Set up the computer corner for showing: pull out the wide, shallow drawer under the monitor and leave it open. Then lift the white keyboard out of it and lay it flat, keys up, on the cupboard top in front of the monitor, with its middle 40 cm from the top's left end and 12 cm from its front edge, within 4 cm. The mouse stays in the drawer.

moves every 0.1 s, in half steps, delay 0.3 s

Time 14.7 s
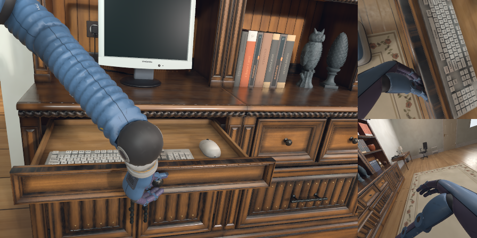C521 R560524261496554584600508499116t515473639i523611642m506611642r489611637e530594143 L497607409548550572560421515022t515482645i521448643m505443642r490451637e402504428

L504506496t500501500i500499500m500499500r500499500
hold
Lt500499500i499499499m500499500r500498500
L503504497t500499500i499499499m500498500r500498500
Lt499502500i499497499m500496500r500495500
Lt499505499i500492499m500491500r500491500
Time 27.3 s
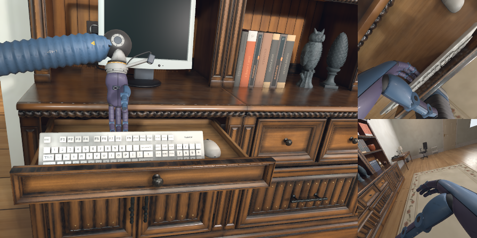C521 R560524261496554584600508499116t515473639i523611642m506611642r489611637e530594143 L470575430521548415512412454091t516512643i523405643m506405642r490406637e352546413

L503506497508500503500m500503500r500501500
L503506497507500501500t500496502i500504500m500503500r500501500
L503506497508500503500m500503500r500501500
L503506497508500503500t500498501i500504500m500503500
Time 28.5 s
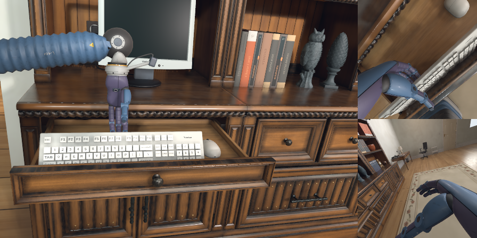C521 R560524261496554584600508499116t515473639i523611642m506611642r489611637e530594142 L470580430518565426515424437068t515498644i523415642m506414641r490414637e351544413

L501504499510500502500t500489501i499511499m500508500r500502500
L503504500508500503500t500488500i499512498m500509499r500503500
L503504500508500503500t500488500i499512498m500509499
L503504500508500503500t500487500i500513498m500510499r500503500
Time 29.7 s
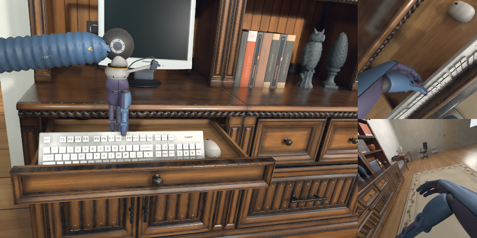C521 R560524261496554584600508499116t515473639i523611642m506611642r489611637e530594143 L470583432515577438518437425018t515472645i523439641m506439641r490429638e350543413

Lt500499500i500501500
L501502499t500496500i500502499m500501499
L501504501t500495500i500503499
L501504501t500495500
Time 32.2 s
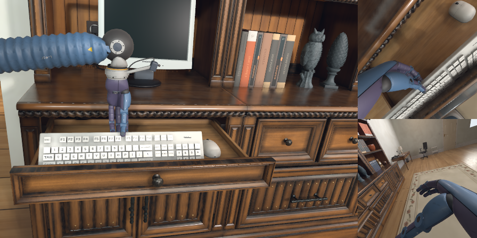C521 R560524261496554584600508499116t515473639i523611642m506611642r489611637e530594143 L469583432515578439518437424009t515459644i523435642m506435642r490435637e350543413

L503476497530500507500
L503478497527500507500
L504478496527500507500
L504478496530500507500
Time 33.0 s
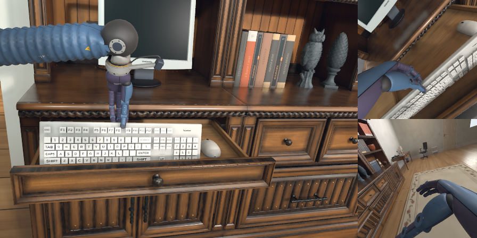C521 R560524261496554584600508499116t515473639i523611642m506611642r489611637e530594143 L469577433506597476523475406009t515459644i523435642m506435642r490435637e352538415

L503460500521500504500
L501450501e492498497
L500432506501502501500e492500497
L500416508
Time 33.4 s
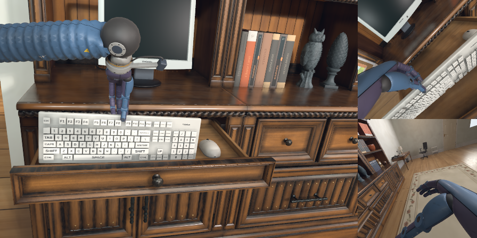C521 R560524261496554584600508499116t515473639i523611642m506611642r489611637e530594143 L469572434501600496524496403008t515459644i523435643m506436642r490436637e354534416

L500412511
L501412513e496484501
L501418518500502500500e490464501
L501418533e490460501
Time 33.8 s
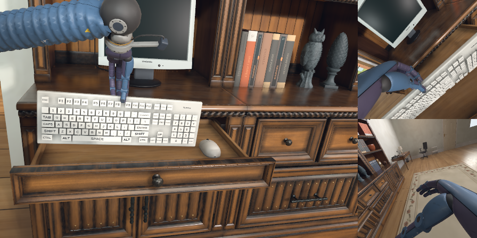C521 R560524261496554584600508499116t515473639i523611642m506611642r489611637e530594143 L468557435500600497523497403008t515459644i523436643m506436642r490436637e356532418

L502424551e496476501
L506438572e499498501
L506458586501502501500
L508478593
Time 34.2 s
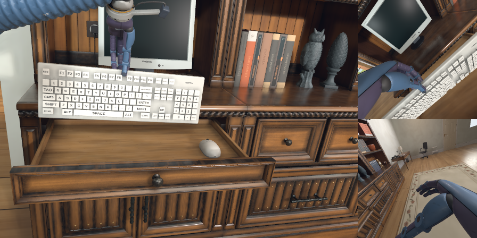C521 R560524261496554584600508499116t515473639i523611642m506611642r489611637e530594143 L468538443500600497522497403008t515459644i523436643m506436642r490436637e358523420

L507490596503502500500
L507496596
L506496598
L509496598501502499500
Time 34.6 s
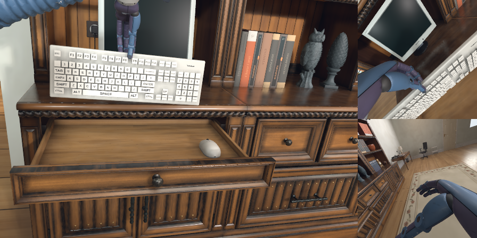C521 R560524261496554584600508499116t515473639i523611642m506611642r489611637e530594143 L469533463500600497521497402008t515459644i523436643m506436642r490436637e362521421

L509496598
L507498596
L508502591504502499500t502468492r500503500
L508516574
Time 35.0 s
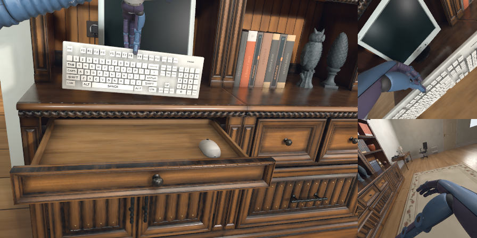C521 R560524261497554584600508499116t515473639i523611642m506611642r489611637e530594142 L470533481500600496520496402008t515459644i523436643m506436642r490436637e365520422

L507528552
L504534527r500505499
L503532509
L503526500
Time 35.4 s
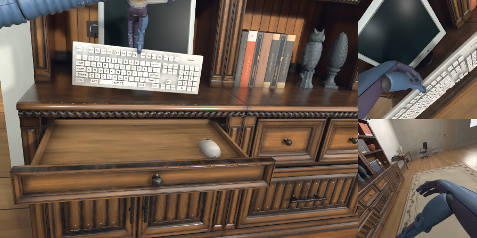C521 R560524261496554584600508499116t515473639i523611642m506611642r489611637e530594142 L470537500500600497519497402008t515459644i523436643m506435642r489435638e371517424

L503520500500502500500
L501514507493500499500e490514496
L498508518486500497500e499510499
L498502530480500497500e510500502
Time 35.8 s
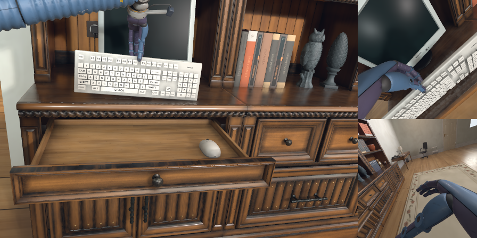C521 R560524261496554584600508499116t515473639i523611642m506611642r489611637e530594142 L470543502500600498519498402008t515459644i523436643m506436642r489436638e370518424

L494498537476500496500
L494498540473500495500
L494498537476500496500
L497498525483500497500
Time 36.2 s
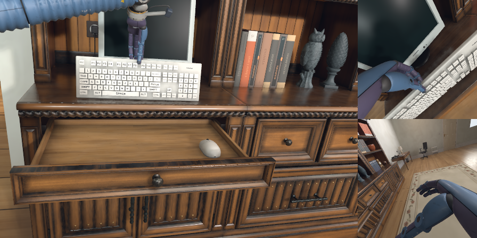C521 R560524261497554584600508499116t515473639i523611642m506611642r489611637e530594142 L469545506502599486519485403008t515459644i523436643m506435642r489435638e373517425

L497498514490500498500
L500496506
hold
hold
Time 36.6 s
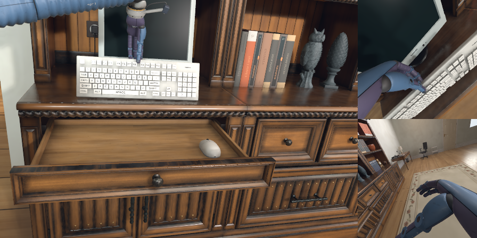C521 R560524261496554584600508499116t515473639i523611642m506611642r489611637e530594142 L468545512505595470518470406008t515459644i523436643m506435642r489435638e379513426

hold
L501500499
hold
L503500500
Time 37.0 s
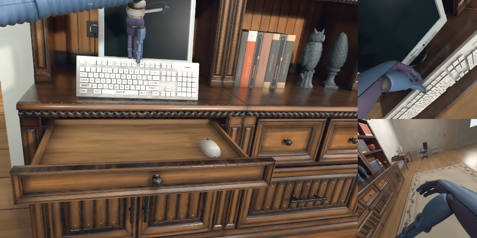C521 R560524261496554584600508499116t515473639i523611642m506611642r489611637e530594142 L468545512506595469518469407008t515459644i523436643m506435642r489435638e380512426

hold
hold
L501504499497500500500t503476494i499516494m500509496r500504499
L501504501496500499500t501492499i500506499m500503499r500502500
L500502500494500500500t500501500i500499500m500499500r500499500
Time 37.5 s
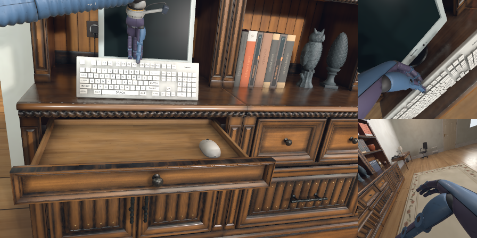C521 R560524261496554584600508499116t515473639i523611642m506611642r489611637e530594142 L468546512506595470518469407008t515459644i523436643m506435642r489435638e380512426

L503502497494500500500
L503506494494500500500t499500500i499499500m500499500r500499500
L503508494494500500500t499500501i500499500m500499500r500499500
L503510494496500499500t499502501i500497500m500497500r500496500
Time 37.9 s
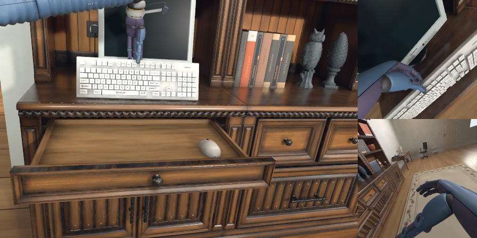C521 R560524261496554584600508499116t515473639i523611642m506611642r489611637e530594142 L467546512506594467518466407012t515461644i523434643m506434643r489435638e380512426

L503510494496500499500t499511501i500494499m500493500r500493499
L501510493494500500500t500522500i500491499m500490499r500491499
L504506493494500500500t500526499i500488499m500487499r500491500
L504504493496500499500t501520499i500486499r500491500
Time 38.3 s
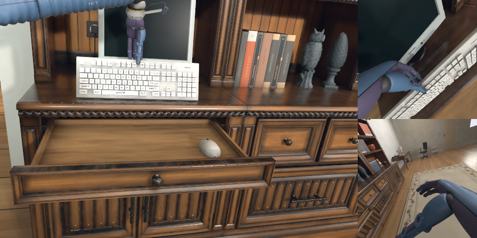C521 R560524261496554584600508499116t515473639i523611642m506611642r489611637e530594143 L468547511507593463517463409019t514464645i523430643m506430643r489430638e381512426

L503502494496500499500t500514498i499485498m500491500r500491500
L501502499494500500500t500509499i500493500r501490499
L503502503i500500501m500496500r501492500
L501504507497500500500i501505501
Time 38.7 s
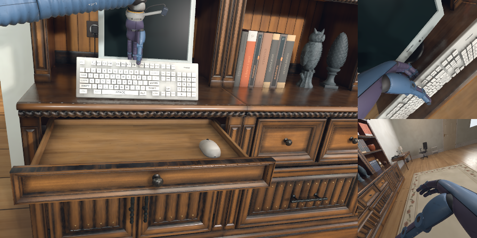C521 R560524261496554584600508499116t515473639i523611642m506611642r489611637e530594142 L468548510508591460517460410058t515489645i523416642m506418642r489419638e381511427

L498508516497500500500i500505500r500500501
L495514527496500499500i500505500r500504500
L495518532496500499500i500505500m500501500r499505500
L494522534496500499500i500505500r500504500
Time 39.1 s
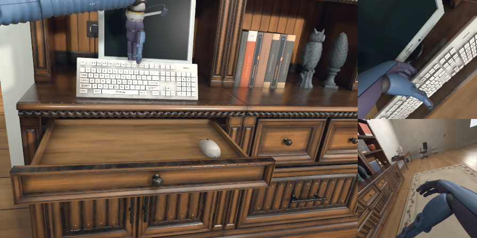C521 R560524261496554584600508499116t515473639i523611642m506611642r489611637e530594142 L467549512508590457517457411069t514496644i523413642m506412642r490410638e383510427

L495524532496500499500i500505500m500502500r500503500
L497526523494500500500m500502500r500503500
L500530511i499504500m500503500
L501532504497500500500r500503499
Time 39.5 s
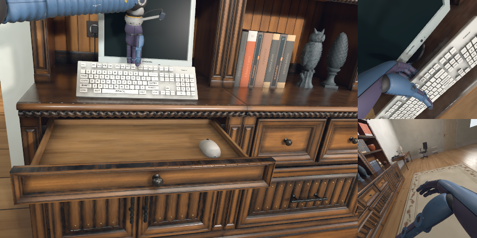C521 R560524261497554584600508499116t515473639i523611642m506611642r489611637e530594142 L466554519509588454516453413067t514497644i523415642m506413642r490414638e389507428

L501532501497500500500m500503501
L503532500496500499500m500503500
L503534500496500499500
L503536500497498500500
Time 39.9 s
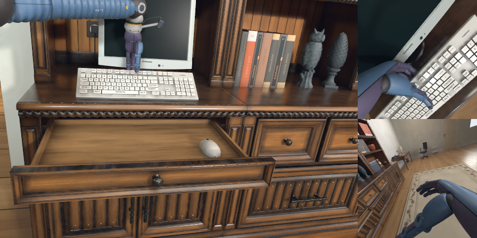C521 R560524261496554584600508499116t515473639i523611642m506611642r489611637e530594142 L465561520509586450516450415065t514497644i523417642m506416642r489416638e392507428

L503534500497500500500
L503530500497500500500i500501499r500502500
Re506496506 L500526500m500501500e494498500
L501518499500500500500m500502500
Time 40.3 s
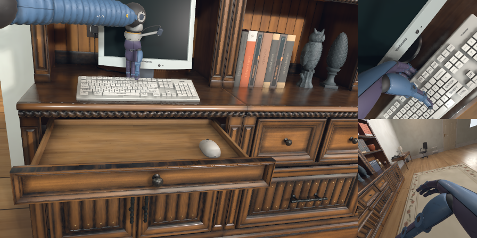C521 R560524261497554584600508499116t515473639i523611642m506611642r489611637e530594142 L465568520510584447516446417064t514497644i523417642m506418642r490416637e394507428

L504512499500500500500t500504499i500496500m500498500r500497500
L504506499504500501500t500506498i500494500m500496500r500494500
L501500499508500503500t500505499i501492501r500493500
L501500499510500502500i501492500
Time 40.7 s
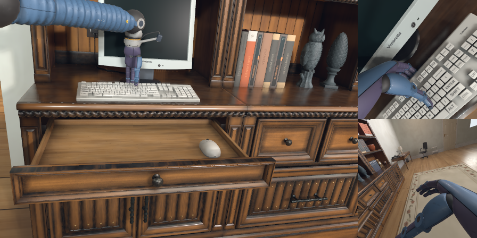C521 R560524261496554584600508499116t515473639i523611642m506611642r489611637e530594142 L465573520510584446515445418063t514497644i523417642m506419642r490417637e395506428

L500502500510500502500i501492501r500499500
L500502503511500503500i501492500r500502500
L501502504511500503500i501491501r500503500
L501502504510500502500i500491500r500503500
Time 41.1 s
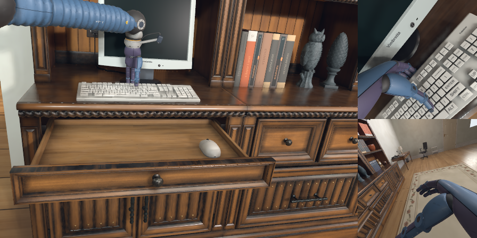C521 R560524261496554584600508499116t515473639i523611642m506611642r489611637e530594143 L465573520509586451516450415072t514502642i523414642m506415642r489410637e392507428

L501504504510500502500r500503500
L500504506510500502500i500492500
L500504506511500503500r500503500
L500504506511500503500i501491500
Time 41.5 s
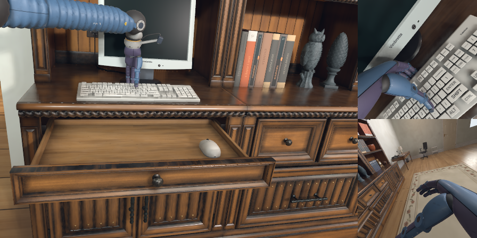C521 R560524261496554584600508499116t515473639i523611642m506611642r489611637e530594143 L465573521508590457517456412074t514502643i523412642m506415642r489412638e389509428

L501504504510500502500
L501504504i501491500
L501502501501500501500r500503499
hold
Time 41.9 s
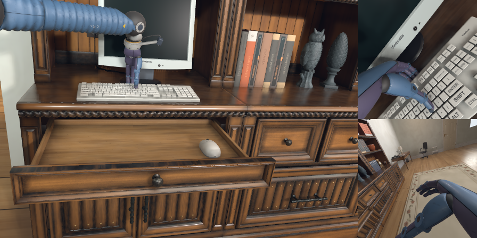C521 R560524261496554584600508499116t515473639i523611642m506611642r489611637e530594143 L465574523507593465517464408074t514502643i523411642m506415642r489413638e385511427

L503502500
hold
L501496499m500502500r500499500
L501478499
